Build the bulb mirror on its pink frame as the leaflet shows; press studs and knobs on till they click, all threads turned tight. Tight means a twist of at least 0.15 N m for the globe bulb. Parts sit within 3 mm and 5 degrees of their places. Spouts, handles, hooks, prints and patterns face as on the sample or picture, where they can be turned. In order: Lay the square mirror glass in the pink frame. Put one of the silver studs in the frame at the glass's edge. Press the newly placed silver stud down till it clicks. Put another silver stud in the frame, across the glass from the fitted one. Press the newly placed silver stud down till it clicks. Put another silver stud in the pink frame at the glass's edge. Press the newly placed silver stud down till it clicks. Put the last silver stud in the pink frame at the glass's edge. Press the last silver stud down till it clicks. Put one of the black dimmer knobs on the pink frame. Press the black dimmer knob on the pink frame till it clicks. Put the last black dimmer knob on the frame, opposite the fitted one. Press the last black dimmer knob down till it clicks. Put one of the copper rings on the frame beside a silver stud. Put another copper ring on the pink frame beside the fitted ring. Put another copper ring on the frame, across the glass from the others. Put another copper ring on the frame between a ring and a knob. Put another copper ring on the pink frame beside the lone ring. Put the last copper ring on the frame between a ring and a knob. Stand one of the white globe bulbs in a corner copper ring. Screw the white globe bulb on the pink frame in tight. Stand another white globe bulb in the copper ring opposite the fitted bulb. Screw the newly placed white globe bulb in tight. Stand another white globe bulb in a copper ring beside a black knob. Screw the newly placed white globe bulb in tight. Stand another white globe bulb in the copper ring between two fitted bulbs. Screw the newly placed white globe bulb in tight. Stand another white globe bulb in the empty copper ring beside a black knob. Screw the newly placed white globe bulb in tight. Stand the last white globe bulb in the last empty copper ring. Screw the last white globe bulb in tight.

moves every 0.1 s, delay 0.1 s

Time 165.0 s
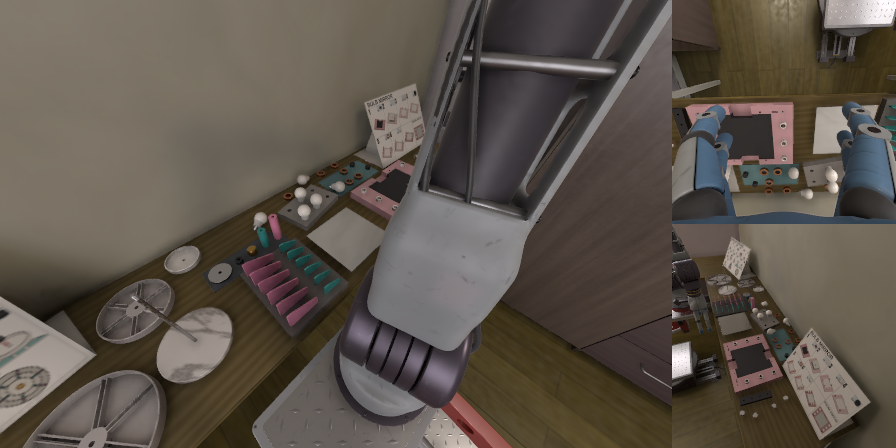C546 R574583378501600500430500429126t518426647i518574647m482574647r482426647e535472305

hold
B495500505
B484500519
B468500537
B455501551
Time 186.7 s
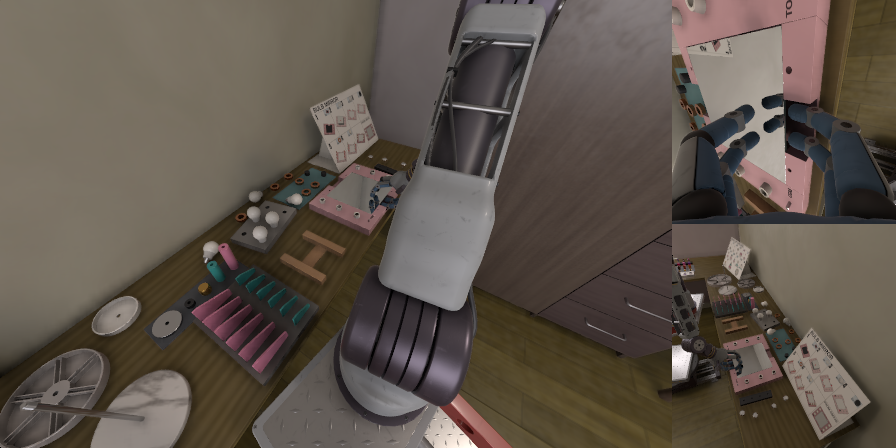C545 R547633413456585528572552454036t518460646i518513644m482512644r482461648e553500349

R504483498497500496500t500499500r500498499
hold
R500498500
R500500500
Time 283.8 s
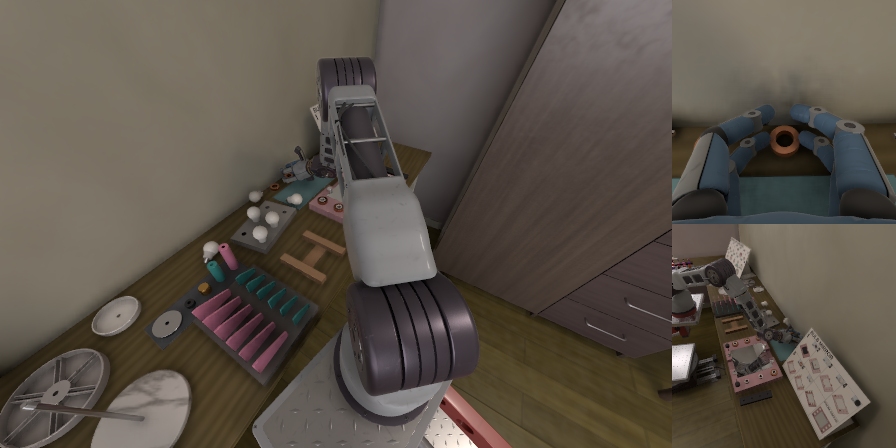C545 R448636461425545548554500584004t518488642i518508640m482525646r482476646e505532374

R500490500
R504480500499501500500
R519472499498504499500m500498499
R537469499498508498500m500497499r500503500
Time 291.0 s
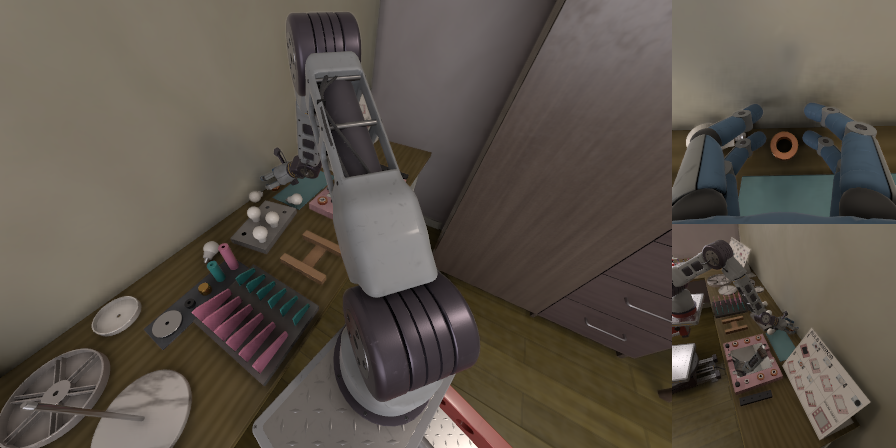C545 R436632442430555545554500584046t518469647i518531647m482531647r482469647e495518364

R501510500
R500508500
hold
hold
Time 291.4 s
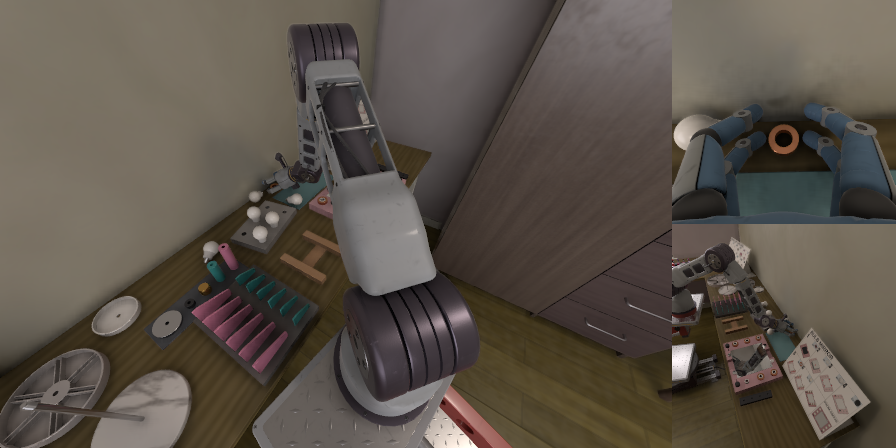C545 R436636441430555545554500584046t518469647i518531647m482531647r482469647e494520366

hold
Rt500504500i500496500m500496500r500504500
Rt500506500i500495500m500495500r500505500
Ri500495500m500495500r500506500
Rt500504499i500494499m500495499r500506499
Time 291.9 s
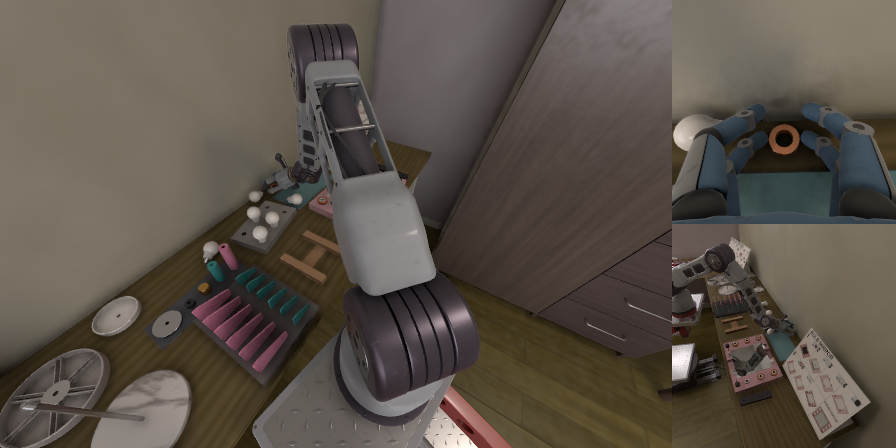C545 R436636441430555545554500584037t518474647i518527647m482527647r482473647e494520366

Rt500511496i500484495m500484495r500517495
Rt500501500i500499500m500498500r500502500
Rt500498501
hold
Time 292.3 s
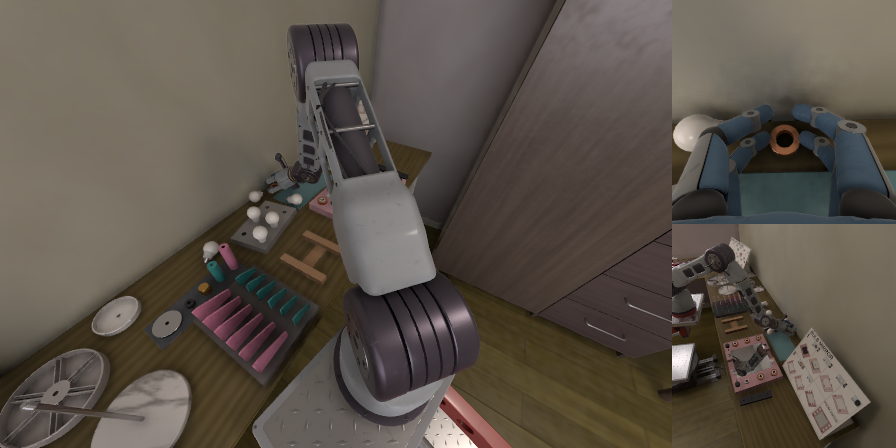C545 R436636441430555545554500584027t518478646i518521646m482526647r482474647e494520366

Rm500497500
R500498500r500502499
R501490500m500496500
R505482500
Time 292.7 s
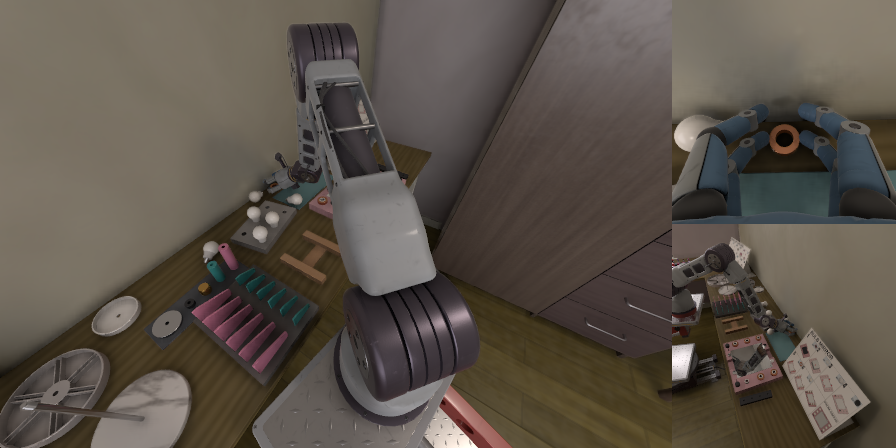C545 R436634441430555545554500584033t518476647i518524647m482526647r482474647e495518365

R522483501499503500500m500496499r500503499
R542488503499506499500
R555492504499507499500r500504499
R560493503499507499500m500496499
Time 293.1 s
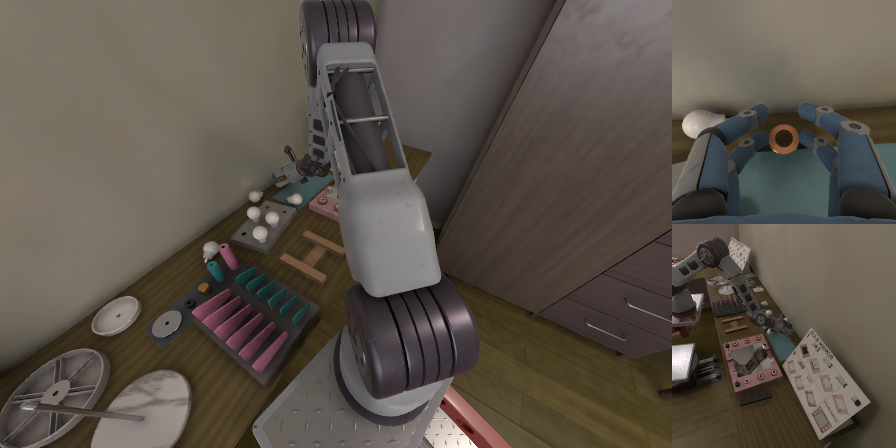C545 R452628443434556549560501580033t518476647i518524647m482525647r482474647e504512363

R562495503499508499500
R562495503499508499500r500505499
R562495504499508499500
R562494504500508499500m500496498
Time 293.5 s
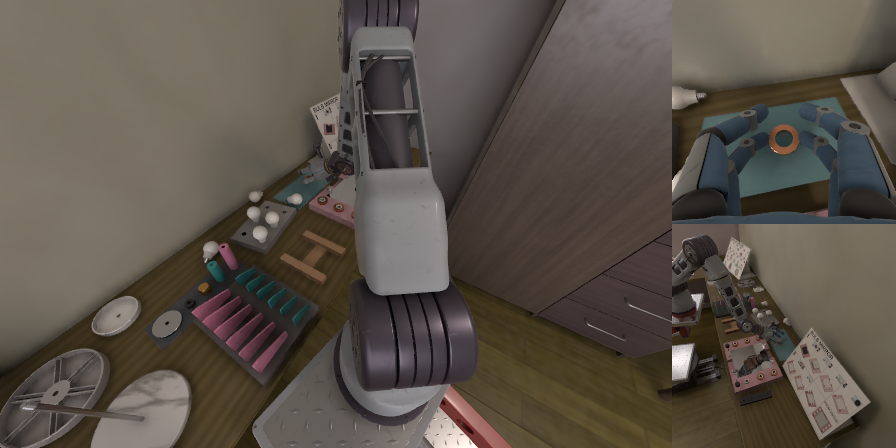C545 R483625444441558557570501571033t518476647i518524647m482525647r482474647e518507361

R562496503500508499500r500505499
R562495503500508500500m500495498r500506499
R561495504500508500500
R561495504500508500500m500495499
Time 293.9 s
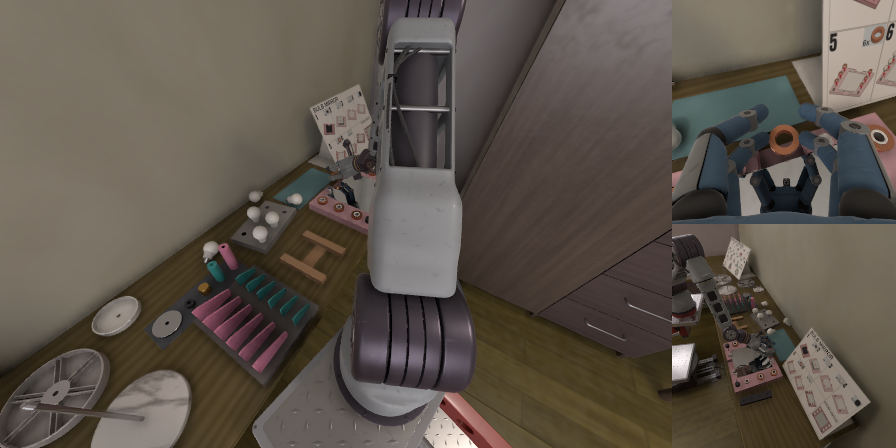C545 R507623446448558563577501564033t518476647i518524647m482525646r482474647e533505359

R562495503500508500500r500506499
R562495503501508500500
R561495503501508500500
R561496503501508501500r500507499
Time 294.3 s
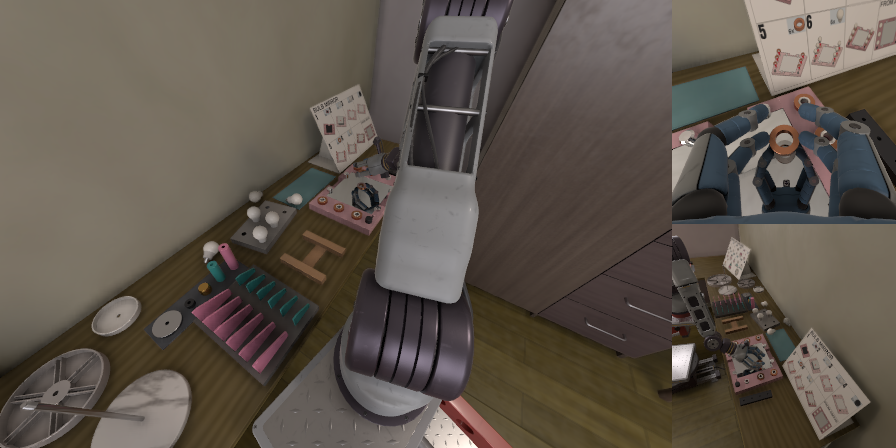C545 R534621447455557569584501554033t518476647i518524647m482525646r482475647e546505356

R556496503501508501500m500494499
R547498503501506500500
R529504502501504500500r500507498
R512511501m500493499
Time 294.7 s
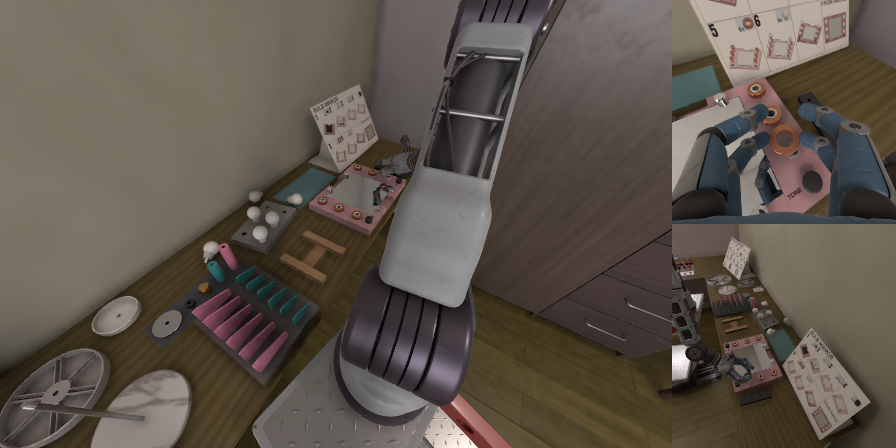C545 R554621448461555574589501547033t518476647i518524647m482526647r482475647e556507354

R503509500
hold
R500500500
Rm500492499
hold
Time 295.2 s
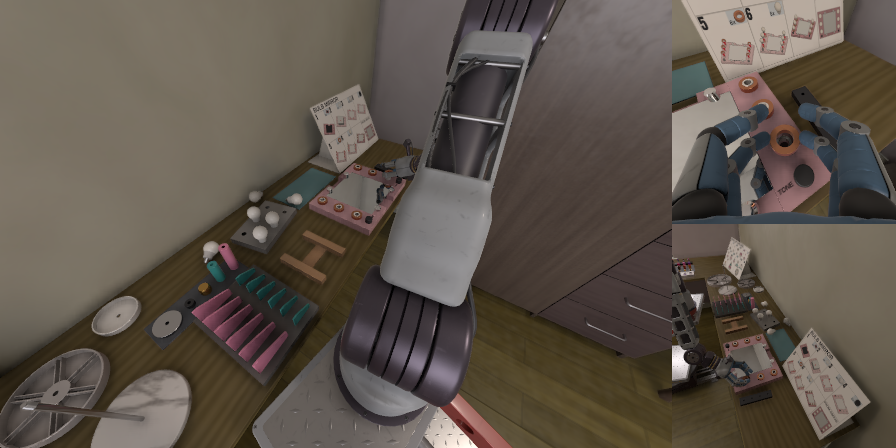C545 R555623448461555574589501546033t518476647i518524647m482526647r482475647e557509355

hold
R499503500m500492498
R498506500r500507498
R499508500m500491498
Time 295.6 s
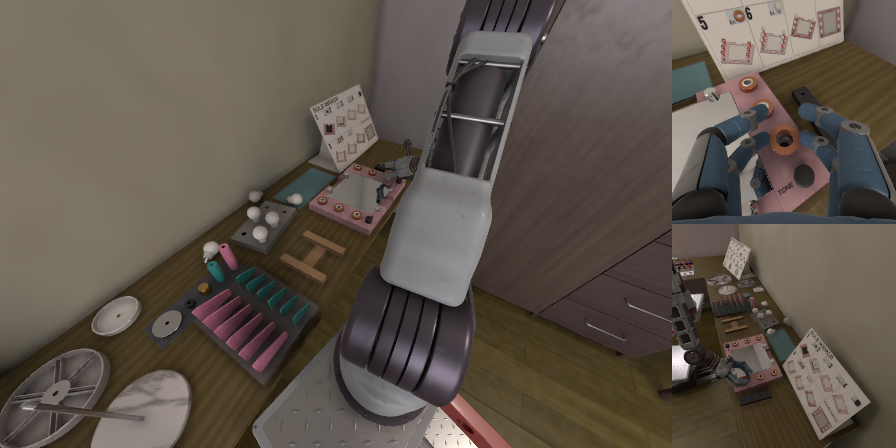C545 R554624448461555574589501546033t518476647i518524647m482525647r482475647e557510355

R500508500m500491497
R500508500
R500508500
Rr500507497
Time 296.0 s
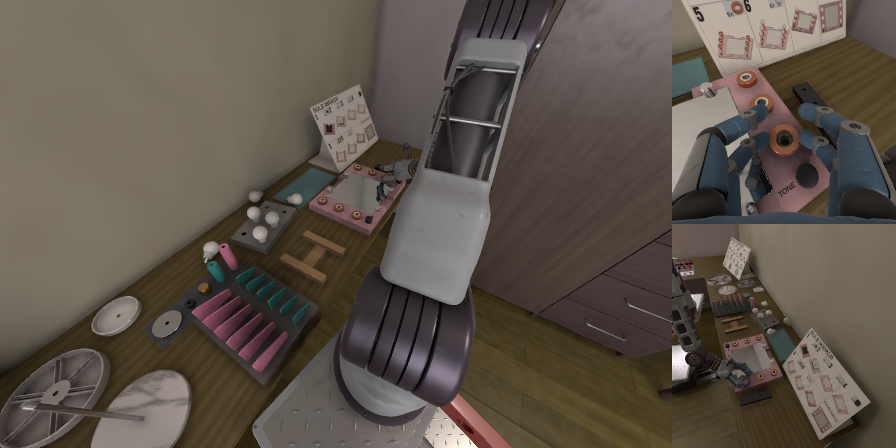C545 R554628448461555574589501546033t518476647i518524647m482525647r482475647e558512357

hold
Rr500508497
Rr500508498
Rt500498500i500502500m500493498r500506499
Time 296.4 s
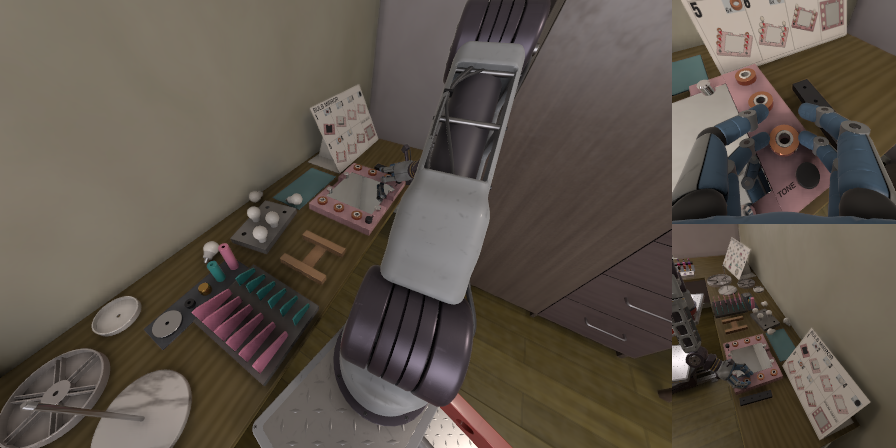C545 R554628448461555574589501546033t518476647i518524647m482525647r482475646e558512357

Rt500495500i500505500m500497498r500502499
Rt500495500i500505500m500498498r500501499
Rm500499498r500501499
Rm500499499r500500499
Rm500500499r500499500
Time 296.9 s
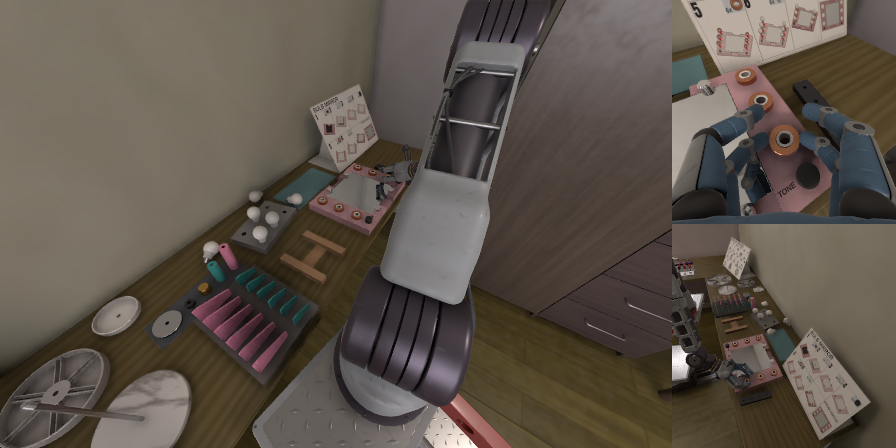C545 R554628448461555574589501546043t518471647i518529647m482526645r482474646e558512357

hold
Rm500501500r500498501
R499498499m500501501r500497501
R496488498499499499500m500502501
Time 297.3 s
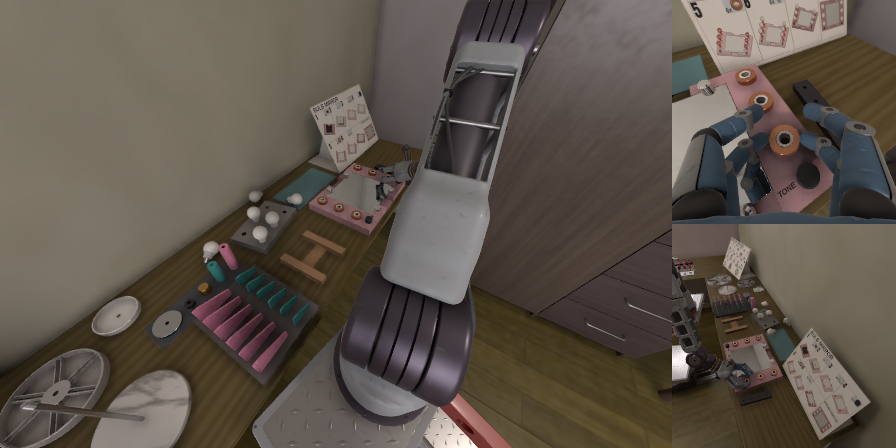C545 R554628448461555574589501546043t518470647i518529647m482527645r482472646e558512357

R488479496498497498500m500502501
R468481488496490494500
R449490480494483490500
R439495476493480489500
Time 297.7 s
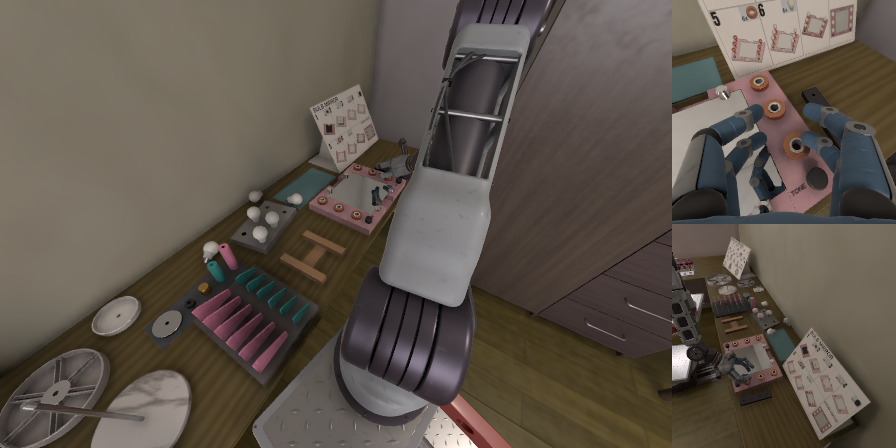C545 R544621444458561567583497555043t518470647i518530647m482529646r482471646e550503353

R437497475493479490500
R437498476493477492500
R437499476493476493500
R437499476494476495500
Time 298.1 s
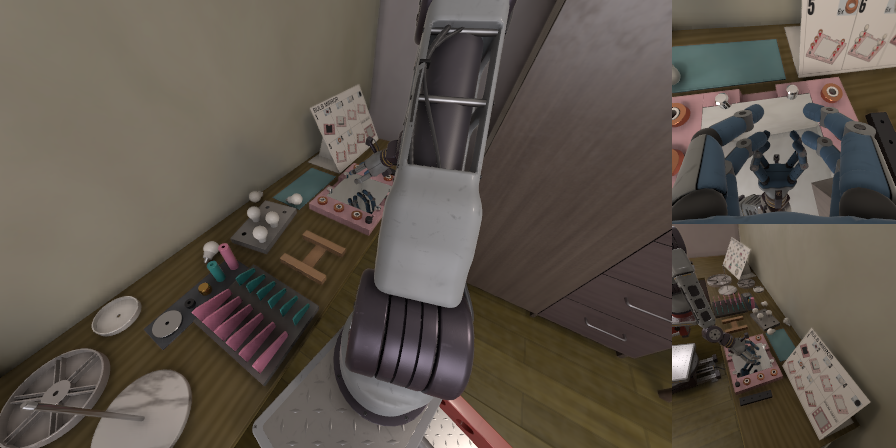C545 R517620433449573545560493580043t518470647i518530647m482529646r482470646e536497351

R437500476495476497500
R438503476496476499500
R439507477496476500500
R443512479496478501500
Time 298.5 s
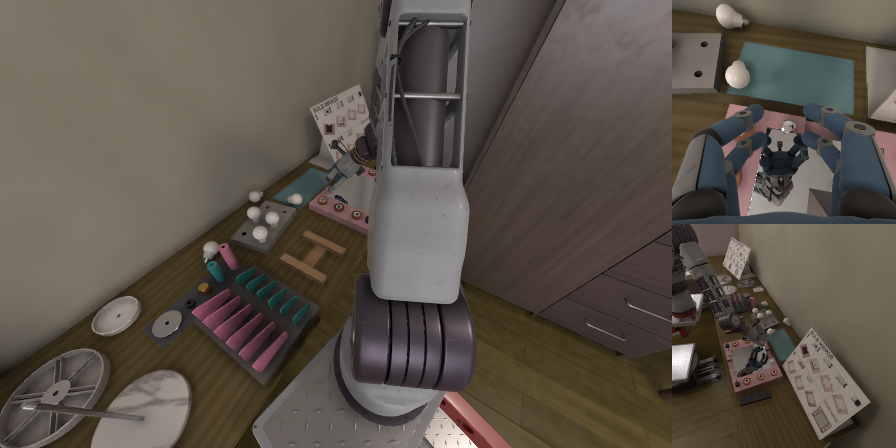C545 R486622421440578517524498597043t518470647i518530647m482529646r482470646e523497353

R450516482497482502500
R465517489499488502500
R480515495
R491508499500499501500
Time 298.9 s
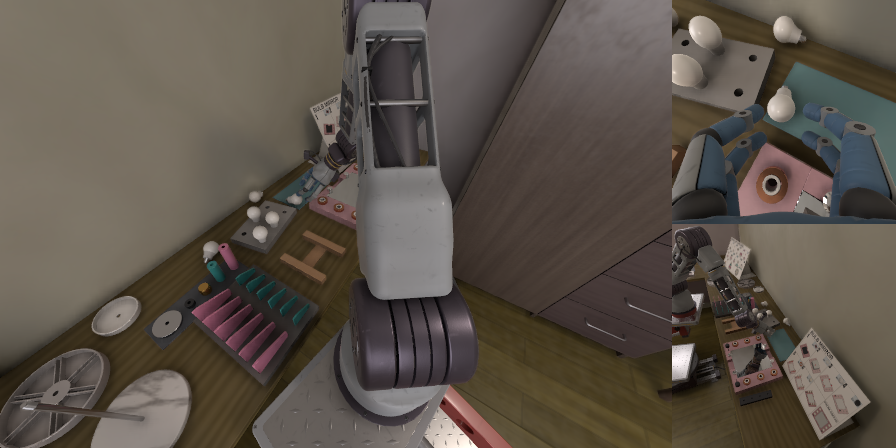C545 R471628415437577503505500600043t518470647i518530647m482529646r482470646e514503357

hold
hold
R501500501500500500500
hold
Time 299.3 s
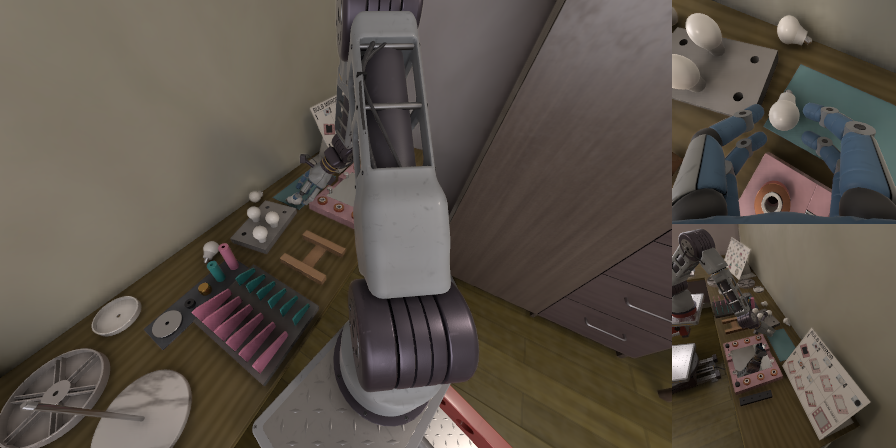C545 R469629415436577503505501600043t518470647i518530647m482529646r482470646e514503358

R500500500
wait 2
R496505500t500502500i500498500m500499500r500501500
R492510500t500503499i500496499m500496499r500504499
R489513500t500509498i500488497m500489497r500512497
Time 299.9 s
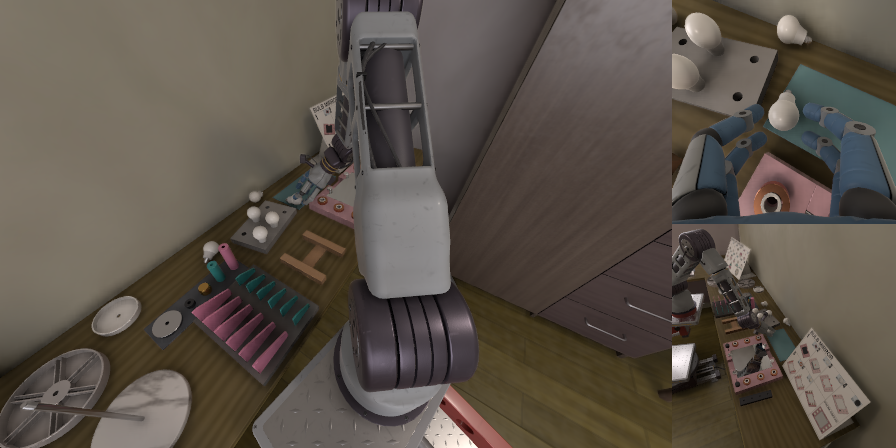C545 R468631415436577503505501600042t518471647i518529647m482529646r482471646e513505359

R490512500t500501500i500499500m500499500r500501500
R494508500i500502501
Rt500496501m500505502
hold
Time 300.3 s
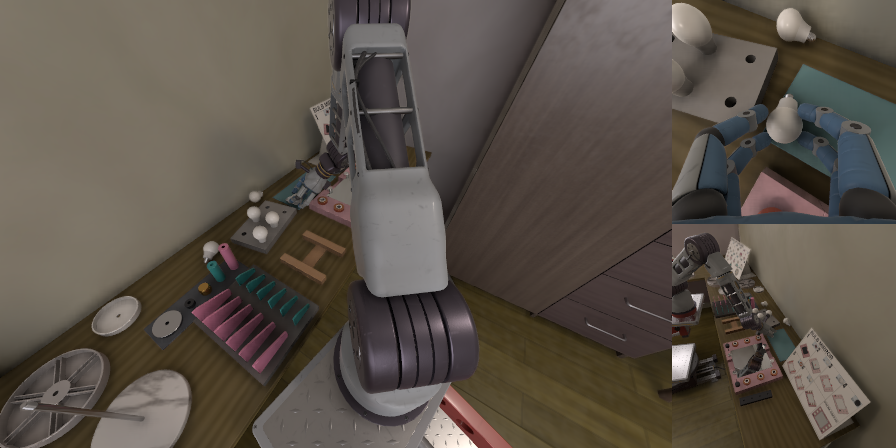C545 R465635415436577503505501600038t518473646i518527647m482527646r482473646e511507361

hold
Rt500501500i500498500m500499500r500501500
Rt500505500i500495500m500495500r500504500
hold
Rt500505500i500496500m500495500r500504500
Ri500496499m500496499r500504499
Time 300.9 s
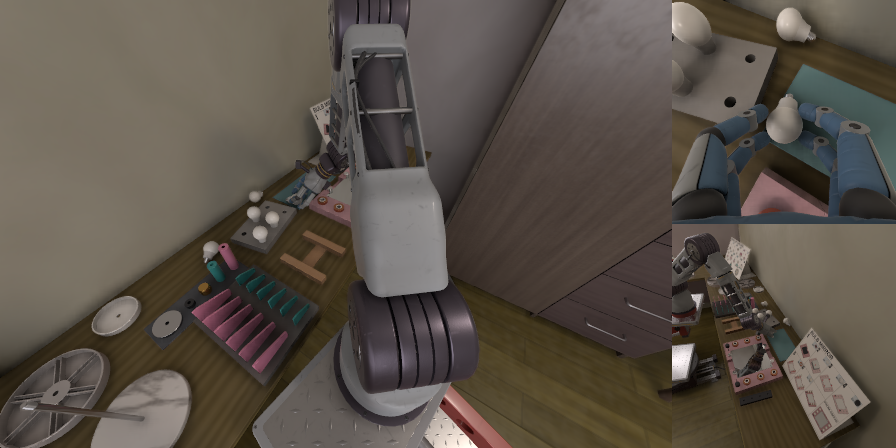C545 R465635415436577503505501600030t518477646i518523647m482523646r482476646e511507361

Rt500511497i500484495m500484495r500515496
Rt500512496i500482494m500483494r500517495
Rt500508497i500487496m500489497r500512497
R500498500t500505498i500491497m500493498r500509497
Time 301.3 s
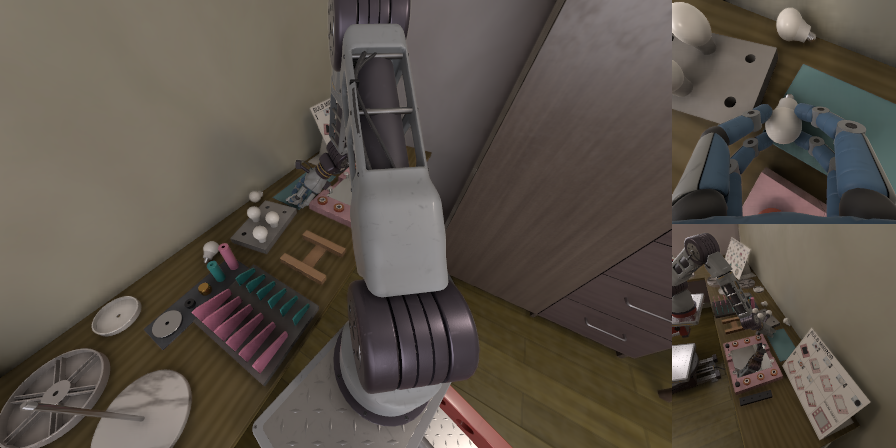C545 R465635415436577503505501600023t519481646i518519646m482518645r482480646e511507361

R500491500t500503499i500494498m500495499r500506498
R502484501501498499500t500503499i500495499m500497499r500505499
R509482508508493496500t500502499i500496499r500504499
R518484516515487492500m500497499
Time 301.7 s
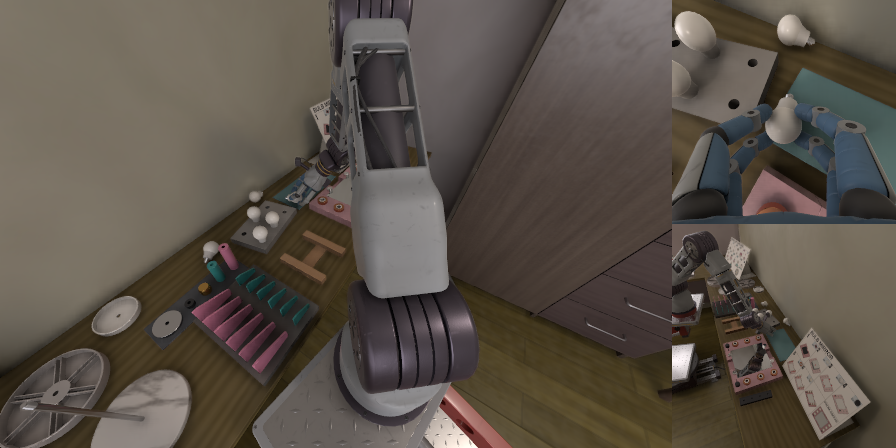C545 R466630416437578503502498600024t519480646i518520646m482519646r482479646e512503358

R525487522520482489500m500497499
R529490525523479487500t500503499m500496499
R530492526524477486500t500505499i500493498m500494498r500507498
R530491526523476485500t500506498i500491497m500492497r500509497
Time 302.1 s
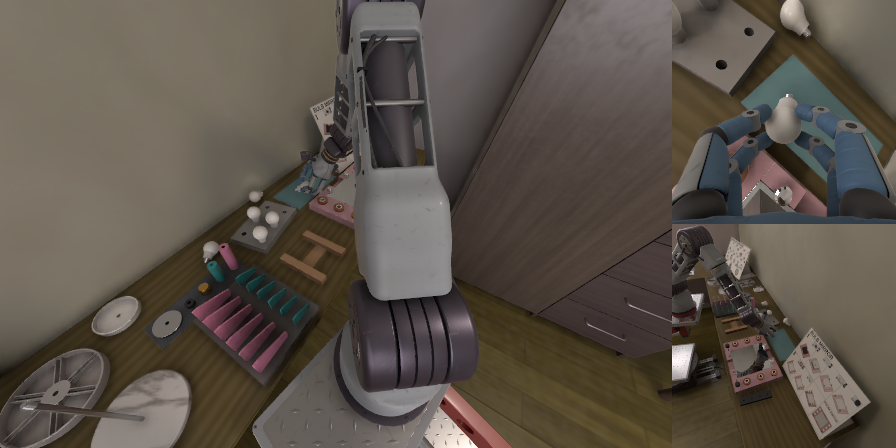C545 R479625427451586514467467588024t519480646i518520646m482519646r482479646e515500355

R530492526522476484500
R530492526521476483500t499504499m500494498r500508498
R531492526520476482500i500492498r500507498
R531491527519476481500
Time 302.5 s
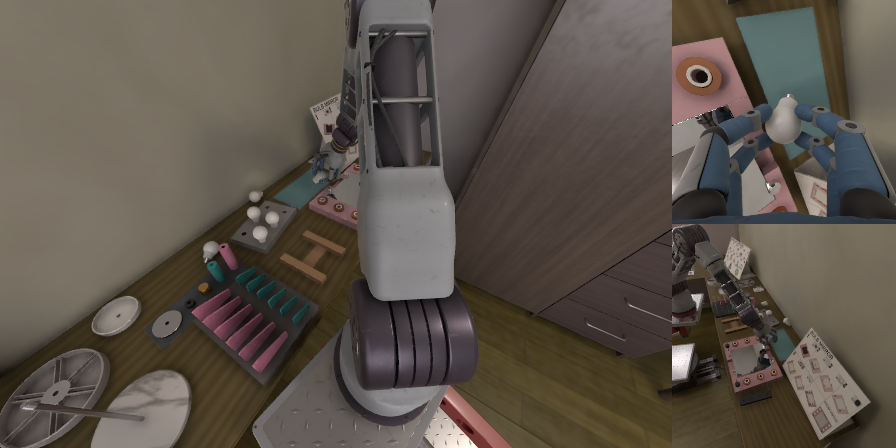C545 R491622438463590524433456561023t519480646i518520646m482519645r482479646e518499354

R531491527518476481500i500493498m500495499
R531492526517476480500t500504499i500494498m500496499r500506498
R531492526517476479500t500503499i500495498
R531492527516475478500i500495499m500496499r500505499
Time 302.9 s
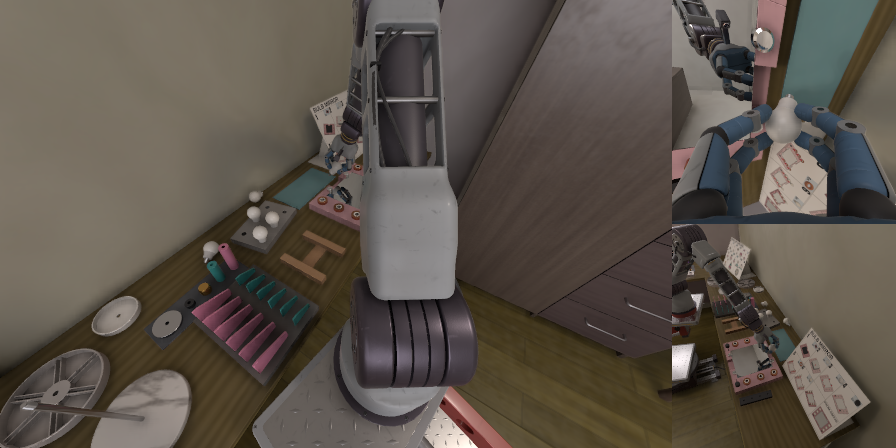C545 R505618450478590538407469520024t518480646i518520646m482519646r482479646e520499354

R532492527514475478500i500496499m500497499r500504499
R531493526513476477500
R528494524512479479500t500502499
R524497520510482482500
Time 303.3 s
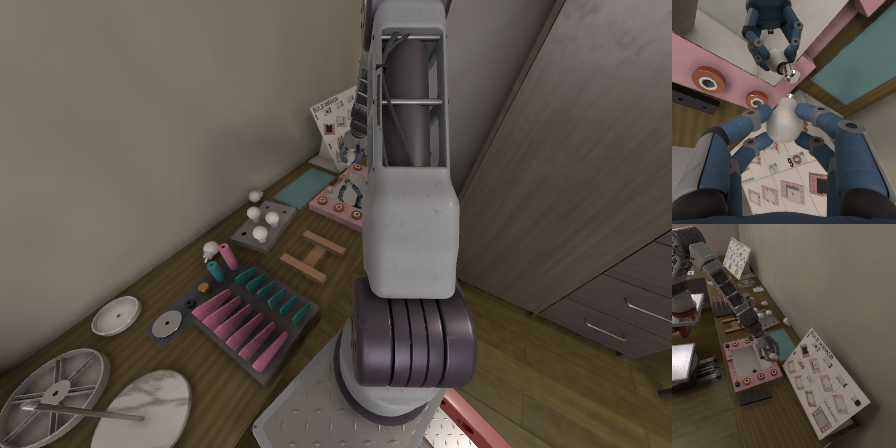C545 R520614463492585552403506476024t519480646i518520646m482519646r482479646e523501356

R516504513506489488500
R507511505503495494500t500504499i500493498m500495498r500506498
R502509501t500505499i500492498m500493498r500508498
hold
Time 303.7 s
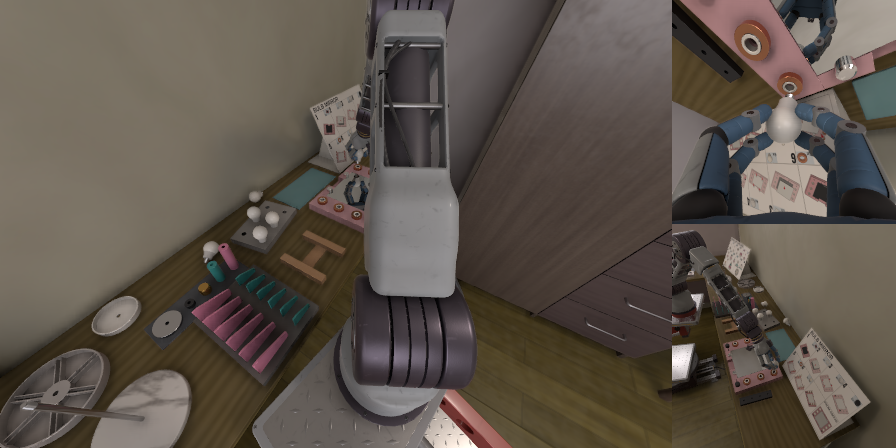C545 R525617467496583556408518466024t519480646i518520646m482519646r482479646e524504359

hold
Rt499503499i500493498m500495499r500506498
Rt499502499i500495498m500497499r500505498
Rt500501500i500497499m500499500r500503499
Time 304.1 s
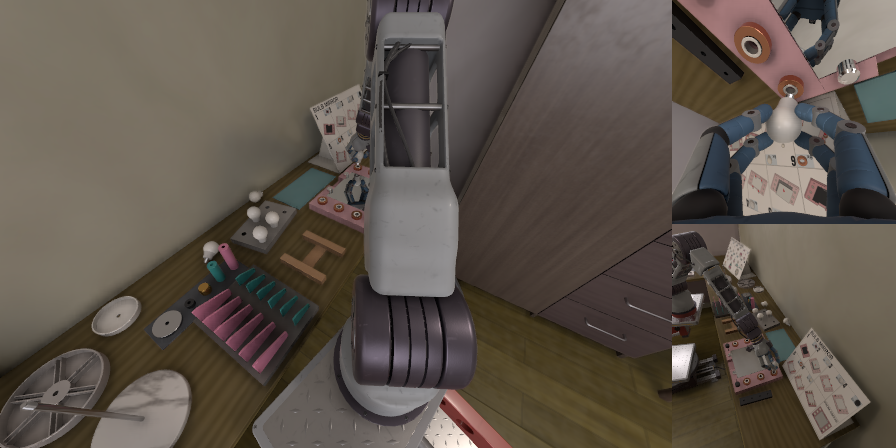C545 R525617467496583556408518466024t518480646i518520646m482519646r482479646e524504359

Ri500498500r500502500
Ri500496499m500498499r500504499
R500501500m500497499
R499504500501500500500i500497499m500498499r500503499
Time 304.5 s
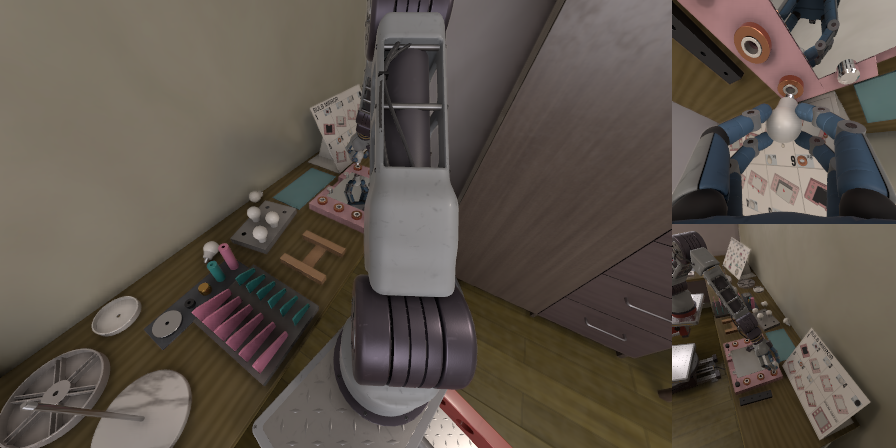C545 R525617467496583556408518466025t519480646i518520646m482519646r482479646e524504359

R499507499502500499500t499500499i500498499m501500500r500502499
R500509499i500499499r500501499
R500509500m500501500r500501500
Rt500503500i500495499m500496499r500505499
